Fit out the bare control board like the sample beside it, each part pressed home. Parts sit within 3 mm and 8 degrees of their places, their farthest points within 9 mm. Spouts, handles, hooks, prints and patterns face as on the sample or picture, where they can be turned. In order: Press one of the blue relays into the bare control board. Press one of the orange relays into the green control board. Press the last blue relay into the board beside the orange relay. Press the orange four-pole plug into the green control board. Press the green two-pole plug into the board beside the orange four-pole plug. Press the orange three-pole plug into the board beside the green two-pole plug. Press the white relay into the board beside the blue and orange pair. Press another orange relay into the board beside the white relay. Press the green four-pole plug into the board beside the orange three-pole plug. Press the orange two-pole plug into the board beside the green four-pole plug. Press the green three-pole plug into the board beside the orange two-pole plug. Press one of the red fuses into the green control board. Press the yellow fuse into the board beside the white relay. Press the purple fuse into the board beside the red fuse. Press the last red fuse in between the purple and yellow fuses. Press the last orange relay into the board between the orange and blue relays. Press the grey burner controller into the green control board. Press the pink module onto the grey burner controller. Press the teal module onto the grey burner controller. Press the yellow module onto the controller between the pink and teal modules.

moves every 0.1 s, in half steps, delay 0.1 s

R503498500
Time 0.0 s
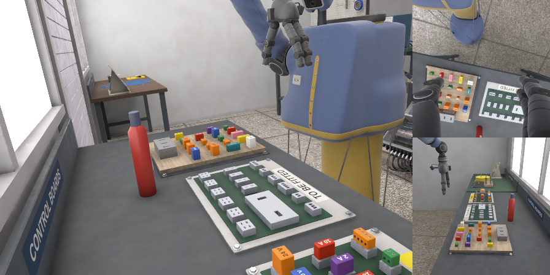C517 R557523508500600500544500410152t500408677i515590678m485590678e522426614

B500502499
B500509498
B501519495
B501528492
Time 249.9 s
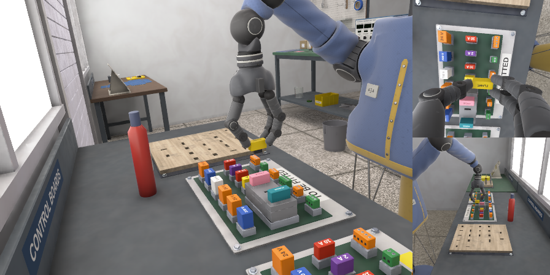C517 R523562438501600502595498531035t500472676i515529678m485528678e534445546

R504500386e517520395
R505504391e516524399
R504516403e512528409
R502526431497500500500e504530435
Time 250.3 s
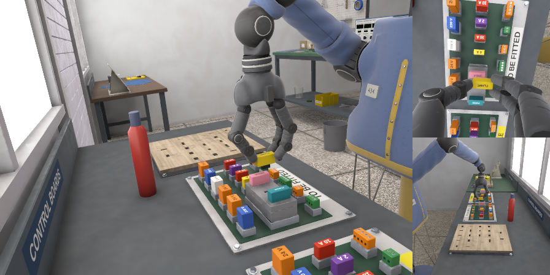C517 R523563415501600502595498531035t500472676i515529678m485528678e538449523

R501536464
R502534490
R502520501
R503508502
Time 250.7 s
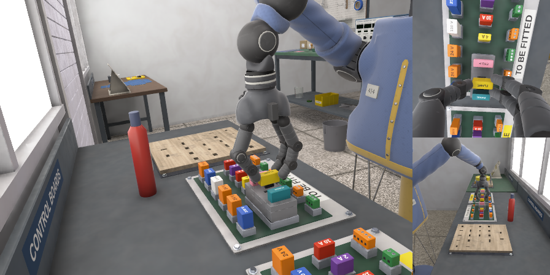C517 R523571408502600501595498531035t500472676i515529678m485528678e538454513

hold
hold
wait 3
R502498501
hold
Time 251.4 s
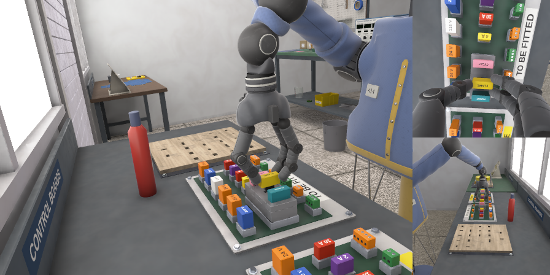C517 R523571408501600501595498531035t500472676i515529678m485528678e537455514

R502498501
hold
hold
R501500498502500501500
R501502498503498502500
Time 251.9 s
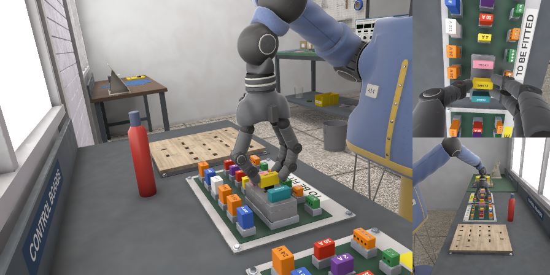C517 R523571408501600500595498531035t500472676i515529678m485528678e537455514

hold
R504502498
R503504500
R502506501
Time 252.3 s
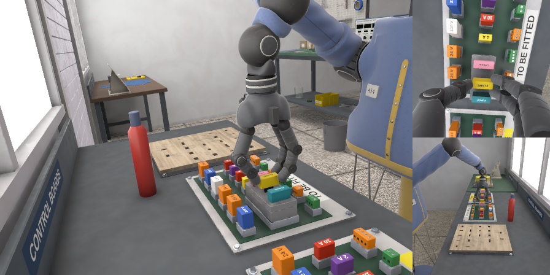C517 R523572408501600502595499532035t500472676i515529678m485528678e538454513

R502508501
R502508501
R503506500
hold
